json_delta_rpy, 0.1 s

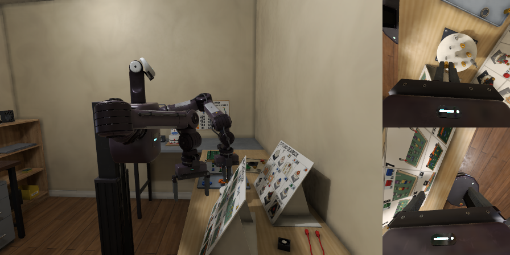R 334 -281 164, 0 0 -100, -92 -40 0, 110. L 476 -3 119, 0 0 -100, 97 25 0, 11. Base. Camera 430 -1085 545, -11 98 -15, 99 11 -3

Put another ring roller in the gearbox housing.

{"left": {"position": {"x": 0.2, "y": -0.1, "z": -4.1}, "grip": 0.00}}
